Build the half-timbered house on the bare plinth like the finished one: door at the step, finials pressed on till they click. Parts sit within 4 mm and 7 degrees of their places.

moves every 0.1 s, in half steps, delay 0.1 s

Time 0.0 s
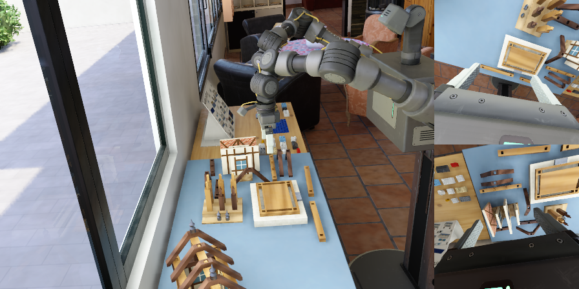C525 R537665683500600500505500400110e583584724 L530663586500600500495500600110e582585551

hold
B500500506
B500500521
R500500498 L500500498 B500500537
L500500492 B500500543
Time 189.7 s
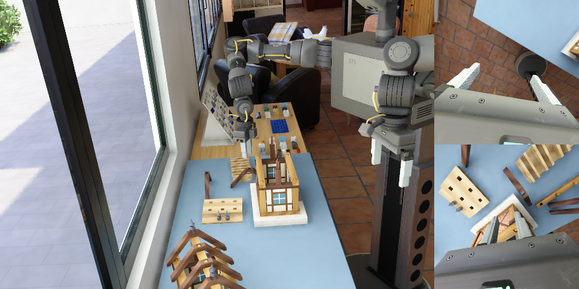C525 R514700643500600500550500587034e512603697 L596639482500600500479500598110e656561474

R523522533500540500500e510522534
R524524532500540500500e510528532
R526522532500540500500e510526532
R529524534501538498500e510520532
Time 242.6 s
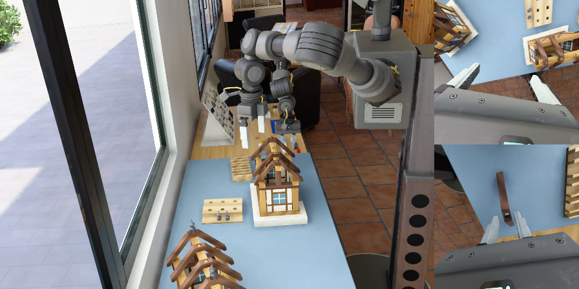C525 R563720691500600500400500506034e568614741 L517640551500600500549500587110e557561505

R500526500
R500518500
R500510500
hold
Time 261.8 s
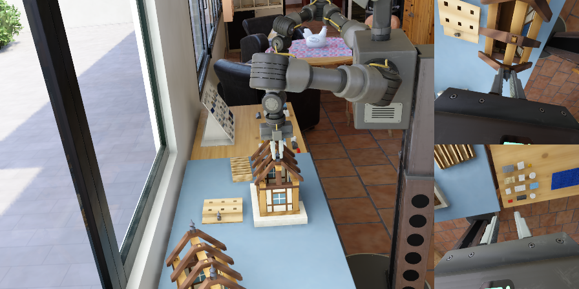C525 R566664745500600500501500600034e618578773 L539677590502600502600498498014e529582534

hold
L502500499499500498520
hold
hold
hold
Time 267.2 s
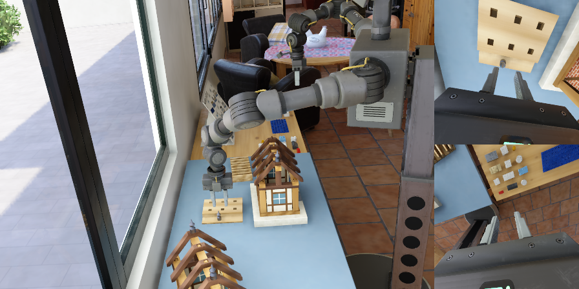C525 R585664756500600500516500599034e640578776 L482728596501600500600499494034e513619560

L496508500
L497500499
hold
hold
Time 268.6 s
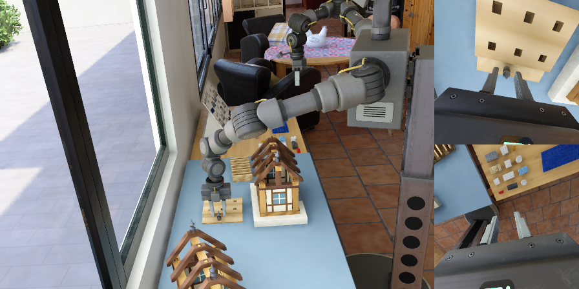C525 R585664756500600500516500599034e640578776 L480739596500600500600500495034e515629563

hold
hold
hold
L499500498500500500466
hold
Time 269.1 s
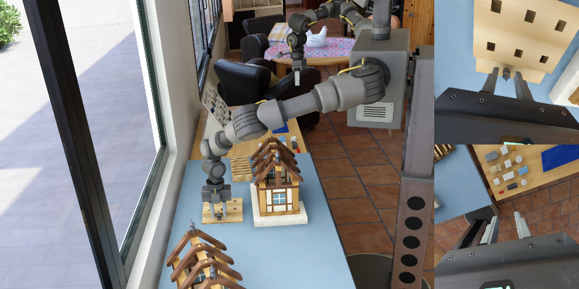C525 R585664756500600500516500599034e640578776 L480740596500600500600500495034e515630564

hold
hold
hold
hold
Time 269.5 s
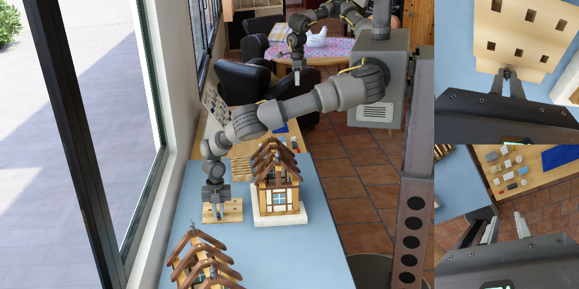C525 R585664756500600500516500599034e640578776 L480740596500600500600500495014e515630564

L501496502
L501484502
L501468502
L504452503
L513438507
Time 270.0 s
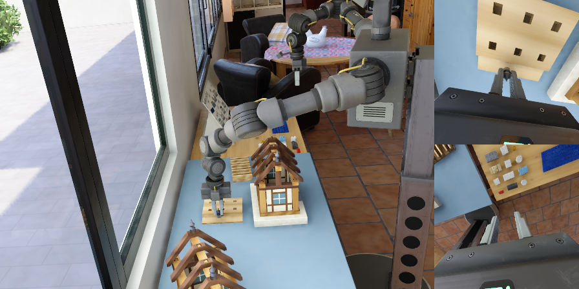C525 R585664756500600500516500599034e640578776 L480736596500600500600500495014e514628562

L527422518e492442480
L541412528e494434480
L554410540e498434487
L562414547499498498500
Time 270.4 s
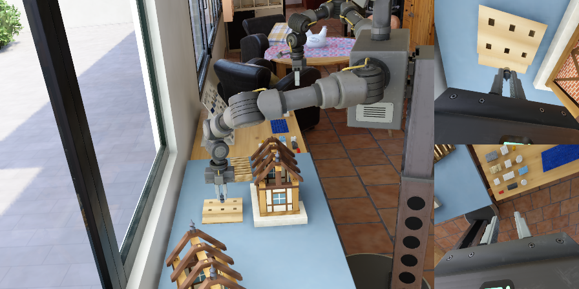C525 R585664756500600500516500599034e640578776 L486720600499600500600501495014e513617558

L568418548
L568420548499498498500
L568418548
L568418548
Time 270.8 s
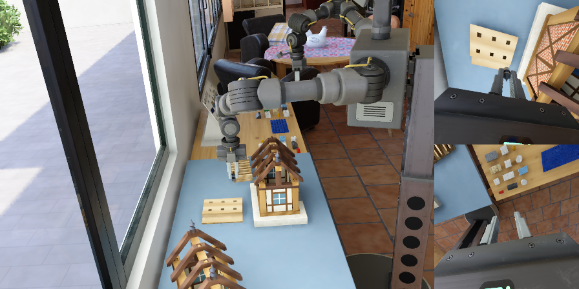C525 R585664756500600500516500599034e640578776 L500703611500600500600500496014e513606558

L569418550500498500500e503448532
L568418550e508432541
L569420552e512422550
L572424553499498498500e514430554
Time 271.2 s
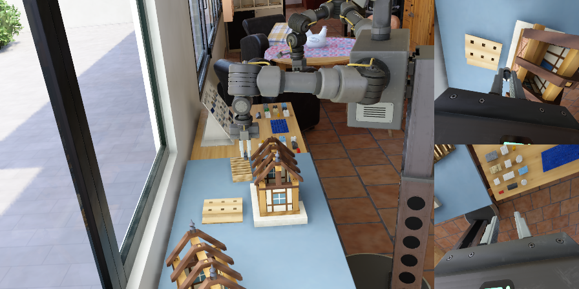C525 R585664755500600500516500599034e640578776 L513686620499600500600501497014e513595564

L576434556e515440555
L579444558501498497500e521438563
L578458556e523448567
L571470551e521464563
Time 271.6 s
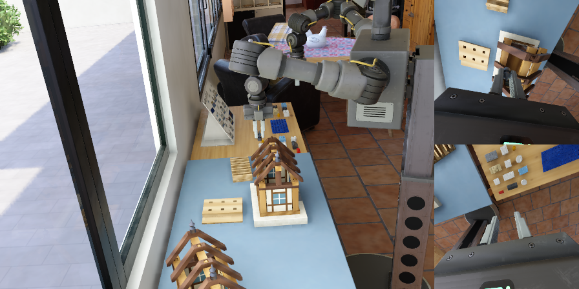C525 R585664756500600500516500599034e640578776 L529673632499600500600501498014e517581576

L557482541
L540490529500498500500
L521496514
hold
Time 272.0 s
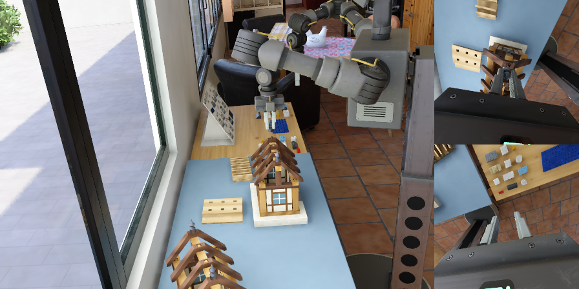C525 R585664756500600500516500599034e640578776 L539670640500600500600500499014e520576586

hold
L500500500
hold
hold
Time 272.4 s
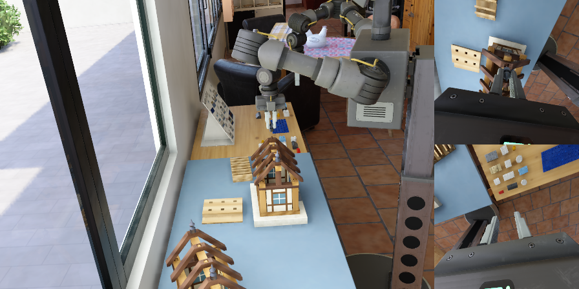C525 R585664755500600500516500599034e640578776 L540670640500600500600500499014e521576588

L501502497
L500508496
L500520496
L499530498
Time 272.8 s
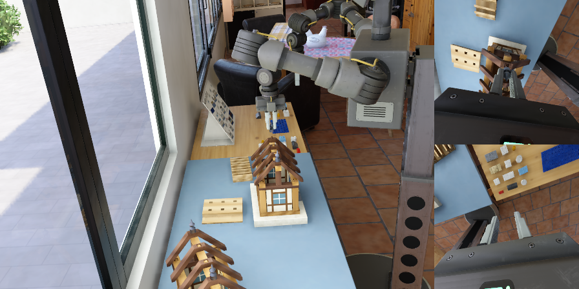C525 R585664756500600500516500599034e640578776 L540671640500600500600500499014e520576587

L500526500
L500518500
L500514500
L500514500
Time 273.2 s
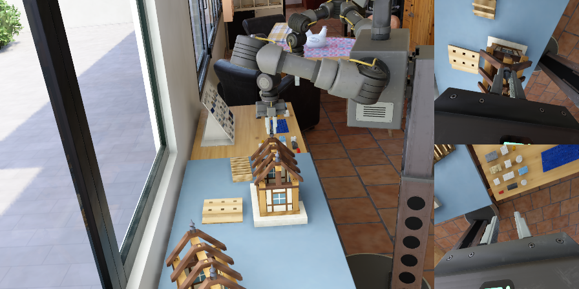C525 R585664756500600500516500599034e640578776 L540676640500600500600500499014e519580588

L500510500
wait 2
L500506500
L499512498
L499516498
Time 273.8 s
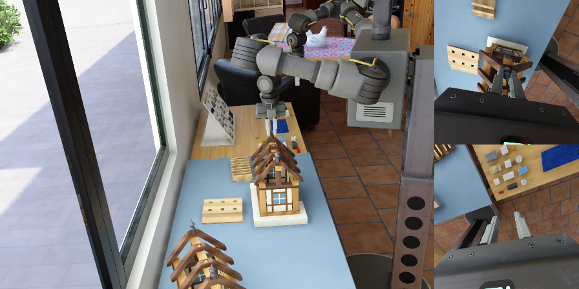C525 R585664756500600500516500599034e640578776 L540677640500600500600500499014e519582589

L499520498
L499522498
L499522498
L499524498
hold
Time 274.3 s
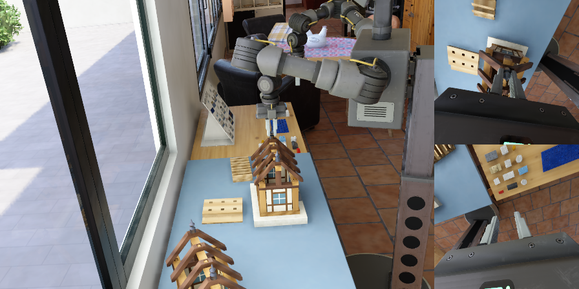C525 R586664755500600500516500599034e640578776 L540678640499600500600501499014e519582589

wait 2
L498516496
L498508496
L499502498
L499494498
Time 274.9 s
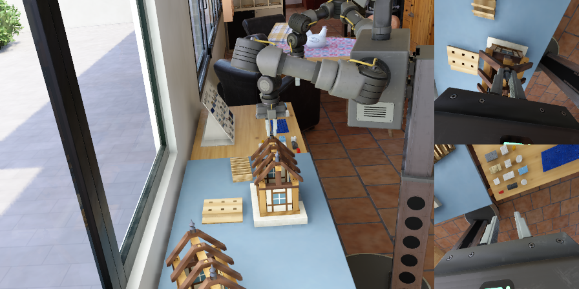C525 R585664756500600500516500599034e640578776 L540678640500600500600500499014e519583589

L501492497
L502492499
L502494499
hold
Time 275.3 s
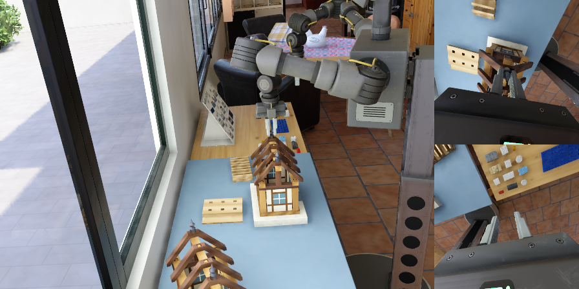C525 R585664756500600500516500599034e640578776 L540677640500600500600500499014e519582589

hold
hold
hold
hold
L500504500
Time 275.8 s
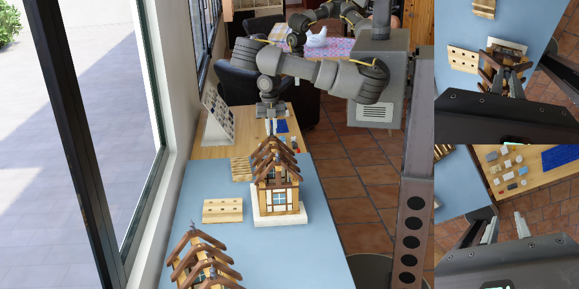C525 R585664756500600500516500599034e640578776 L540676640500600500600500499014e519581589

L500508500
L500508500
hold
hold
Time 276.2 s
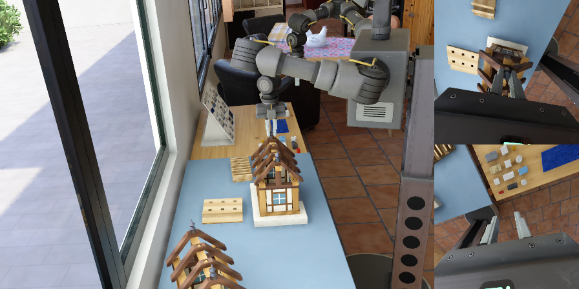C525 R585664756500600500516500599034e640578776 L539678640500600500600500499014e519582589

L501500497500500500520
hold
hold
L500500500
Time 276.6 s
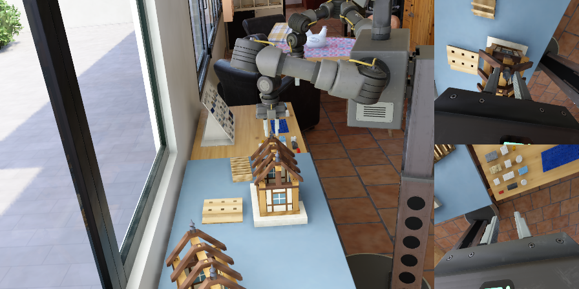C525 R585664756500600500516500599034e640578776 L540678640500600500600500499034e518583589

L500496500
L500476500e507476496
L498452496e511458486
L492426480e512444462
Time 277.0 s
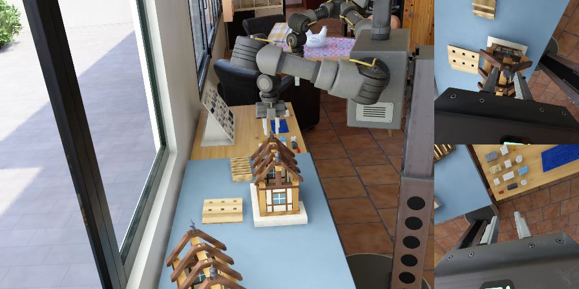C525 R585664756500600500516500599034e640578776 L539675640500600500600500499034e519581588

L483412459e513438437
L471422434e511446411
L460440413
L451458399e513468385
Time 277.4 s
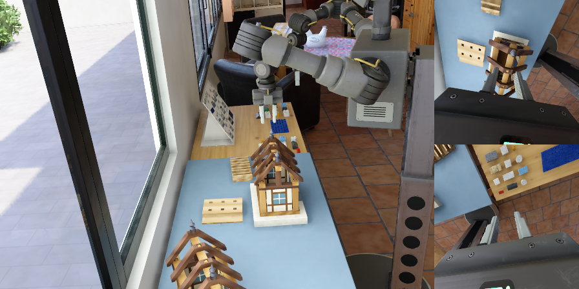C525 R586664756500600500516500599034e640578776 L535659630500600500600500499034e522569577

L452470397e521468388
L455480404e520482400
L461488415e515498411
L469494435
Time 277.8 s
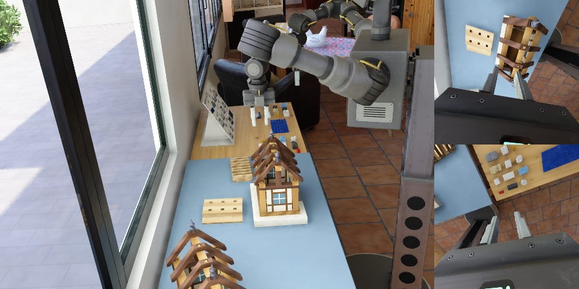C525 R585664755500600500516500599034e640578776 L526653610500600500600500499034e525564553

L478498453
L487500475
L495500491
hold
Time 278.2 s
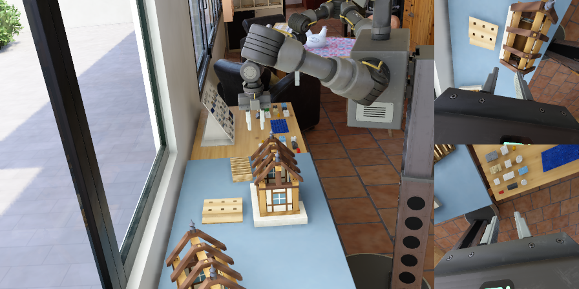C525 R585664755500600500516500599034e640578776 L522653601500600500600500499034e527565543

hold
L500500500
hold
hold
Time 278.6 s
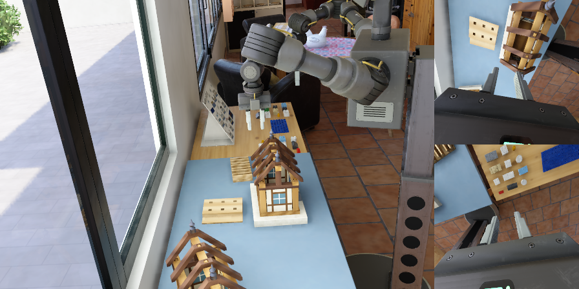C525 R585664756500600500516500599034e640578776 L522652601500600500600500499034e527565543

hold
hold
hold
hold
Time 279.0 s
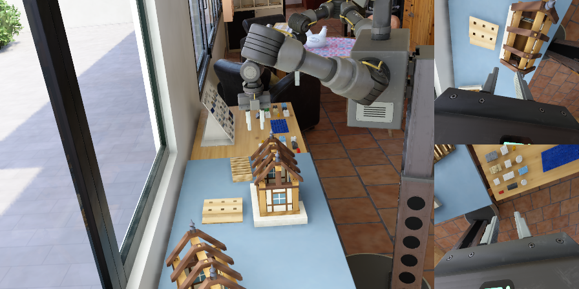C525 R585664756500600500516500599034e640578776 L522653601500600500600500499034e527565543

hold
hold
hold
hold
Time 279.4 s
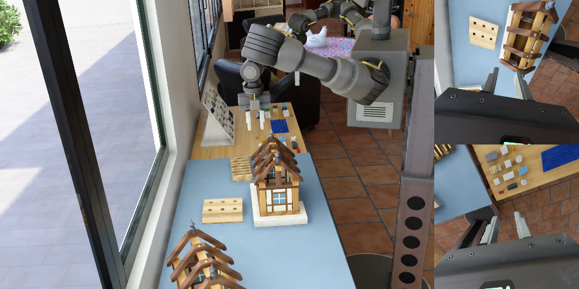C525 R585664756500600500516500599034e640578776 L522653601500600500600500499034e527565543

done
